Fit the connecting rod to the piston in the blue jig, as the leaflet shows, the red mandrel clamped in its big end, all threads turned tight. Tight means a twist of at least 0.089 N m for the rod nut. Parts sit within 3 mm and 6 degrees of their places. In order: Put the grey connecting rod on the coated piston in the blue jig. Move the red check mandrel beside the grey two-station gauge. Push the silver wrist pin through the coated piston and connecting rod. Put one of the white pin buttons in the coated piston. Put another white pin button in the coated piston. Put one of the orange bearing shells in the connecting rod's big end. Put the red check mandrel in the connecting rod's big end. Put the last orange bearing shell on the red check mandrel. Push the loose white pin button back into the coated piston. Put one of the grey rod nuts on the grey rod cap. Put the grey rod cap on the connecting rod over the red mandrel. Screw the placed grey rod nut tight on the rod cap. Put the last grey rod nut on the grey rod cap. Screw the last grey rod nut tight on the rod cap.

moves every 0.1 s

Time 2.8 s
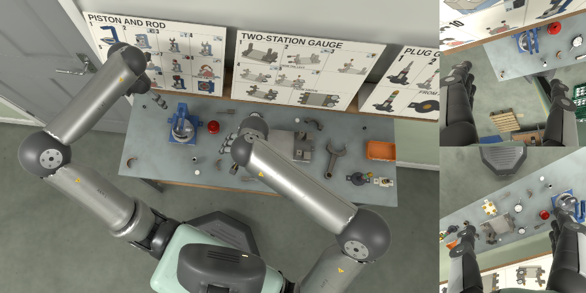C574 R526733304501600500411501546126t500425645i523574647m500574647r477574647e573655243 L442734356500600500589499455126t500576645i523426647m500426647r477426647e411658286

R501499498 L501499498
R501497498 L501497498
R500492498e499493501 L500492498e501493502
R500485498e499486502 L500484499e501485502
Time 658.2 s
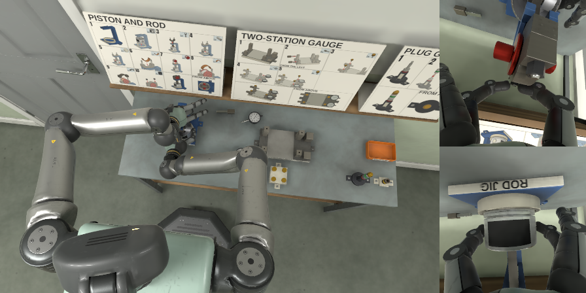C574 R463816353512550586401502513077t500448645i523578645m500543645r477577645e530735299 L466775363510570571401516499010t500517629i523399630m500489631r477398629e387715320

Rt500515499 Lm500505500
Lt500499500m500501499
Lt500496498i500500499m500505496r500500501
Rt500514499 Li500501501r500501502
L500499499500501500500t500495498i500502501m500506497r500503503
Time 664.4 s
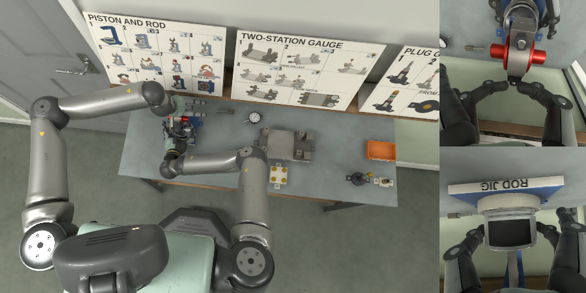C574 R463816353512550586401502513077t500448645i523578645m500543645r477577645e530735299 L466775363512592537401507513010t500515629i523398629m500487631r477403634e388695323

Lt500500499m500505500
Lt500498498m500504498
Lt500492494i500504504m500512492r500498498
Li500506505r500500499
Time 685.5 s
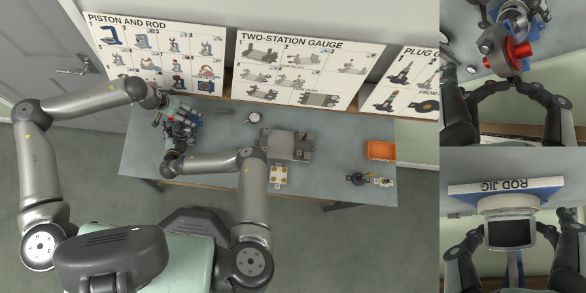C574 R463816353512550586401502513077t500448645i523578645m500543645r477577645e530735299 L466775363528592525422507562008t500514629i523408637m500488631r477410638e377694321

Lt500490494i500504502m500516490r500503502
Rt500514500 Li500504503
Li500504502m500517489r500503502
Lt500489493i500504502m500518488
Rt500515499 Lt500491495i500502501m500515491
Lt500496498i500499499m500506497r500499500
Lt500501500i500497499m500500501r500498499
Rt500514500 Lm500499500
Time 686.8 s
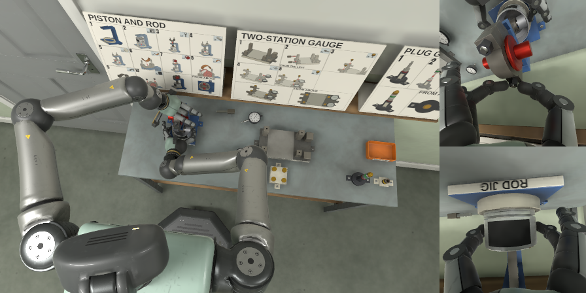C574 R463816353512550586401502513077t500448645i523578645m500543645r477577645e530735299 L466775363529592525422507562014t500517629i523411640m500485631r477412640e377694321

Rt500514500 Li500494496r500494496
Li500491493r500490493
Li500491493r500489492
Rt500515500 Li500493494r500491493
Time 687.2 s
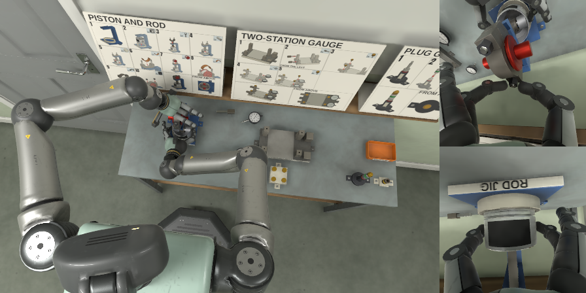C574 R463816353512550586401502512077t500448645i523578645m500543645r477577645e530735299 L466775363529592525422507562015t500517629i523403634m500485631r477402633e377694321

Li500494495r500494495
hold
Li500497497
Lr500499499
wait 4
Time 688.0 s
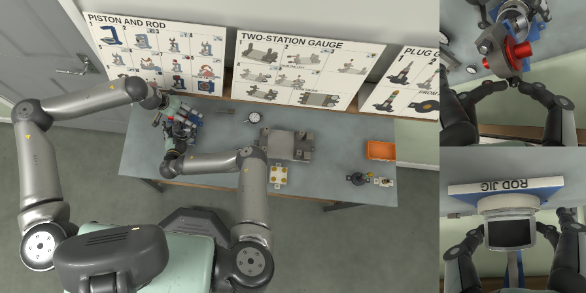C574 R463816353512550586401502513077t500448645i523578645m500543645r477577645e530735299 L466775363529592525422507562015t500517629i523398629m500485631r477399630e377694321

Lr500498498
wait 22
Lt500502500m500498500
Lt500504500m500495500
hold
hold
hold
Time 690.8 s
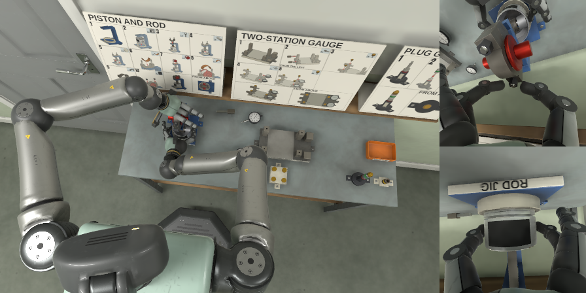C574 R463816353512550586401502513077t500448645i523578645m500543645r477577645e530735299 L466775363529592525422507562024t500521629i523398629m500480631r477399631e377694321

hold
Lt500501500
hold
L500497498
L499494496
Rt500515499 L498490493
L497487487
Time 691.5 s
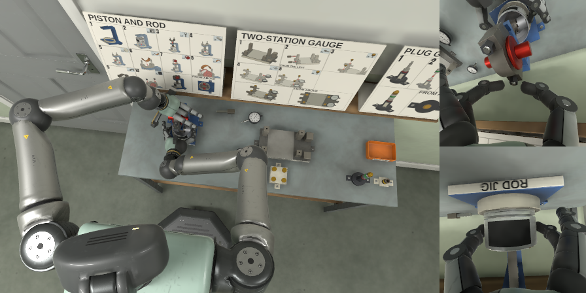C574 R463816353512550586401502513077t500448645i523578645m500543645r477577645e530735299 L465773362529592525422507562024t500521629i523398629m500480631r477399631e376693321

L495484481e492491497
Rt500514500 L490482477e485489494
L484483476e481490492
L478483477
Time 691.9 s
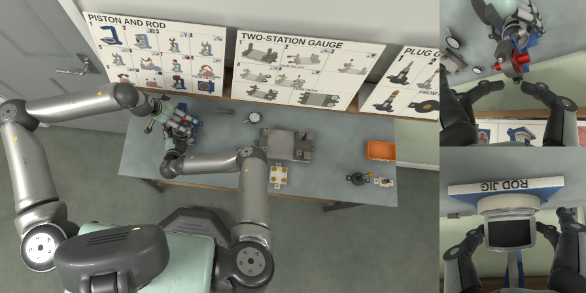C574 R463816353512550586401502512077t500448645i523578645m500543645r477577645e530735299 L460766353529592526422507562024t500521629i523398629m500480631r477399631e369688318

Rt500515499 L476484481
L479488486
L487492491
Rt500514500 L495496495
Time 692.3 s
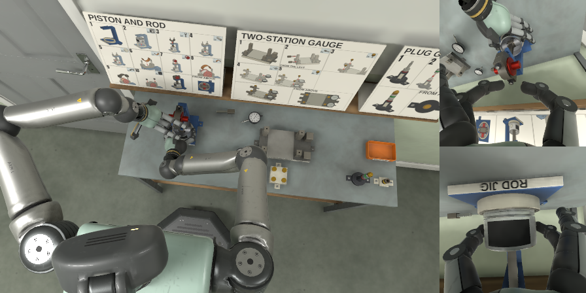C574 R463816353512550586401502512077t500448645i523578645m500543645r477577645e530735299 L451761347529592526422507562024t500521629i523398629m500480631r477399631e360686313

hold
hold
Rt500515499
hold
hold
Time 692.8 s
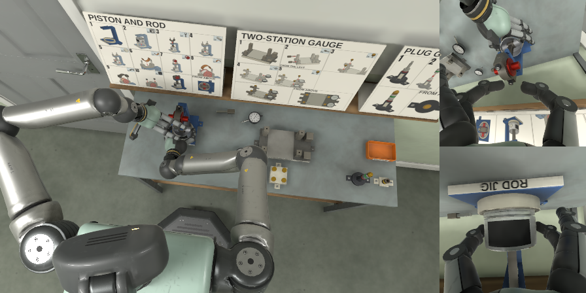C574 R463816353512550586401502513077t500448645i523578645m500543645r477577645e530735299 L451761347528592525422507562024t500521629i523398629m500480631r477399631e360686313

Rt500514500
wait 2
Rt500515500
Rt500508500m500488499
Rt500501500m500499500
Rt500499500m500500501
Rm500501501
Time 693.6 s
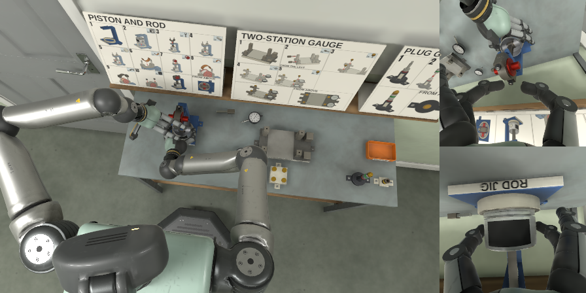C574 R463816353512550586401502513081t500446645i523578645m500545646r477577645e530735299 L451761347528592525422507562024t500521629i523398629m500480631r477399631e360686313

Rt500499500
Rt500499500m500501501
Rt500495501m500504501
Rt500488501i500512493m500511501r500512494
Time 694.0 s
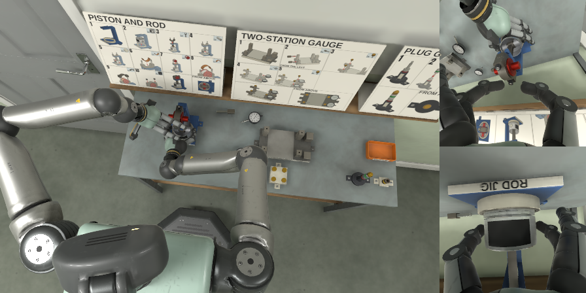C574 R463816353512550586401502512086t500444645i523578645m500547647r477577645e530735299 L451761347528592525422507562024t500521629i523398629m500480631r477399631e360686313

Rt500488500i500517490m500514500r500517491
Ri500517489r500518489
Rt500497499i500513491r500513491
Ri500509493r500510492
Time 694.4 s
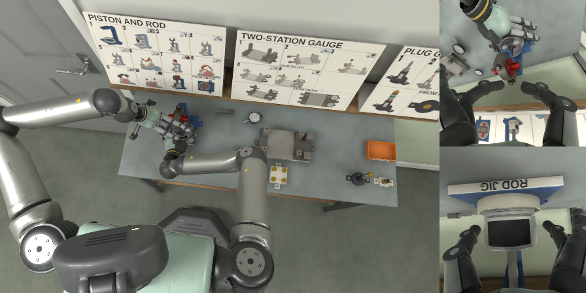C574 R463816353512550586401502513108t500434645i523596634m500560647r477597634e530735299 L451761347528592525422507562024t500521629i523398629m500480631r477399631e360686313

Rt500501500i500506495
Rt500502500i500505496
Rt500503500r500502498
Rt500503500
Rt500503500
hold
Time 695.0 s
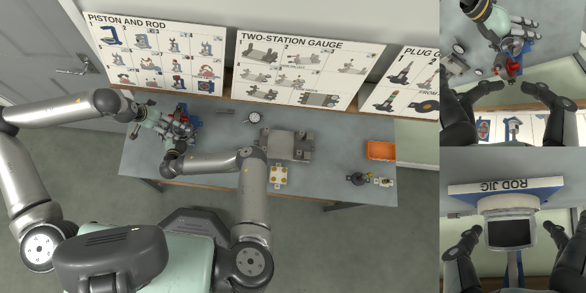C574 R463816353512550586401502513105t500437645i523603629m500560647r477602629e530735299 L451761347528592525422507562024t500521629i523398629m500480631r477399631e360686313

R501498497
R500495492
R499492487
R498490483
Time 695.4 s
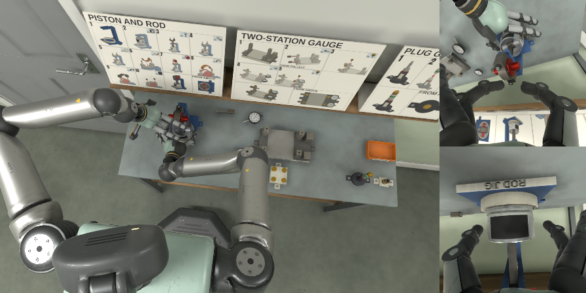C574 R463813349512550586401502513104t500438645i523603629m500560647r477602629e531735299 L451761347528592525422507562024t500521629i523398629m500480631r477399631e360686313

R499488480
R498486479
R498483478
R498480478
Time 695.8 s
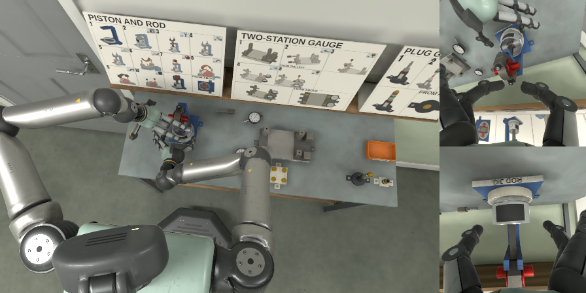C574 R462807340511550586401502512104t500438645i523603629m500560647r477602629e533735298 L451761347528592525422507562024t500521629i523398629m500480631r477399631e360686313

R498480480
R499485484
R500491490
R500496495
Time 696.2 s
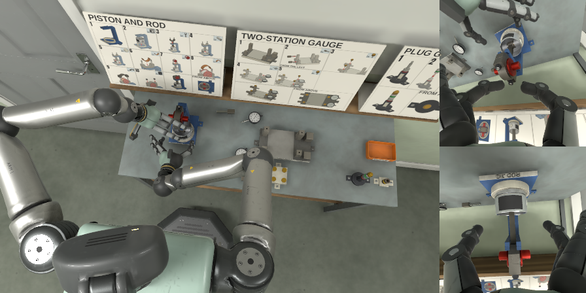C574 R461801335511550586401502512104t500438645i523603629m500560647r477602629e535735298 L451761347528592525422507562024t500521629i523398629m500480631r477399631e360686313

hold
hold
R501499499
hold
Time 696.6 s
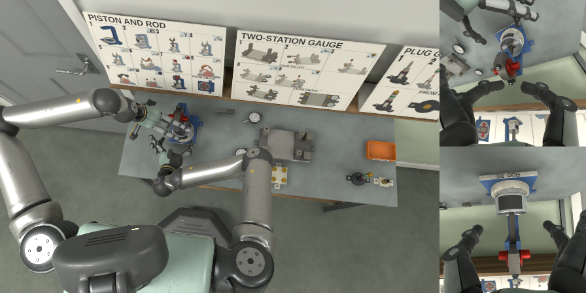C574 R461801335512550586401502512104t500438645i523603629m500560647r477602629e535735298 L451761347528592525422507562024t500521629i523398629m500480631r477399631e360686313

hold
hold
hold
hold
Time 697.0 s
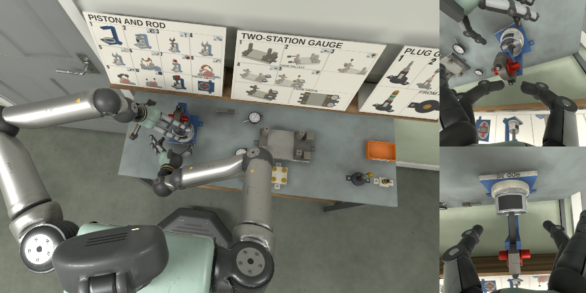C574 R461801335512550586401502512104t500438645i523603629m500560647r477602629e535735298 L451761347528592525422507562024t500521629i523398629m500480631r477399631e360686313

done
